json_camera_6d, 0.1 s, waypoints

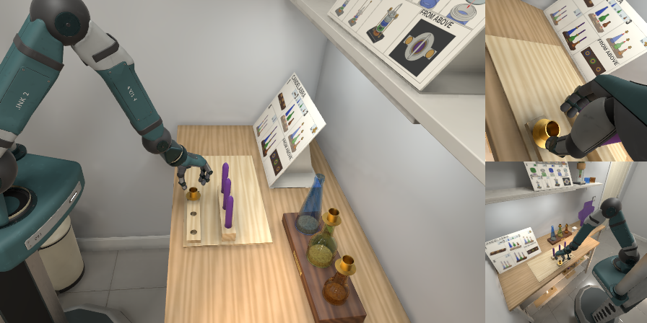R -156 68 1094, -7 80 59, 81 -30 50, 45, tips 15 17 124, 21 77 125, 4 77 125. Base. Camera 793, 7 -80 -59
{"arm": {"position": [-0.156, 0.068, 1.094], "rotation": [-0.578, -0.517, 0.631, 0.813, -0.295, 0.502], "gripper": 0.045, "thumb": [0.015, 0.017, 0.124], "index": [0.021, 0.077, 0.125], "middle": [0.004, 0.077, 0.125]}, "base": [0.000, 0.000, 0.000]}

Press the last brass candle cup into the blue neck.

{"arm": {"position": [-0.159, 0.082, 1.104], "rotation": [-0.577, -0.515, 0.634, 0.814, -0.294, 0.501], "gripper": 0.037, "thumb": [0.015, 0.021, 0.124], "index": [0.021, 0.074, 0.125], "middle": [0.004, 0.072, 0.125]}, "base": [0.000, 0.000, 0.000]}
